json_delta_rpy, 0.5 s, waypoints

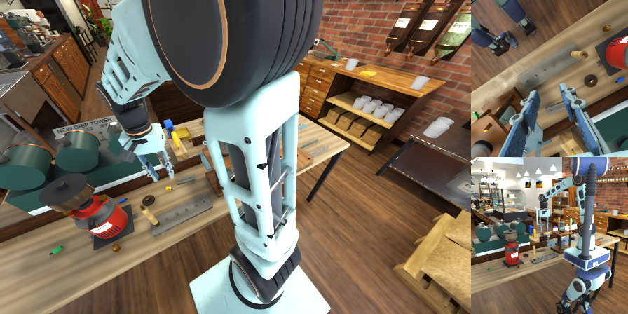R 416 127 297, 0 0 -100, 31 95 0, 40. Base. Head -32 45. Camera -11 92 723, 60 -37 -71, -52 -85 0

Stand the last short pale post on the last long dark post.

{"arm": {"position": {"x": -2.6, "y": 113.6, "z": -103.2}, "rotation": {"roll": 0.4, "pitch": -0.3, "yaw": 1.8}}, "base": {"forward": 0.0, "left": 0.1, "turn_left": 0.0}}
